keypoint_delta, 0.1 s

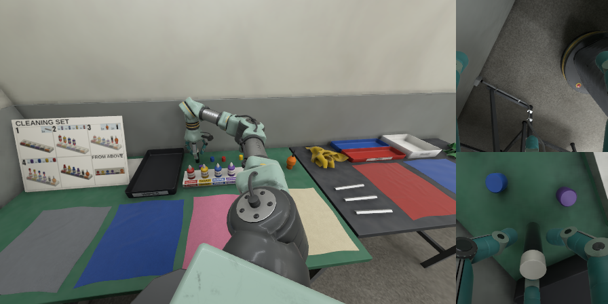R -159 463 631, 0 100 0, -82 0 -58, 37, tips 0 -27 147, 23 13 146, -23 13 147. L -585 281 -218, 0 100 0, 36 0 93, 142, tips 0 82 147, 71 -41 147, -71 -41 147. Base. Head -69 35. Camera 519, 0 58 81, 100 0 0

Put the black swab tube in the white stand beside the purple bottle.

R500500499504499503497499498t500500500i501501500m500500500 L500500500500500500500500500 B500500500 E500500
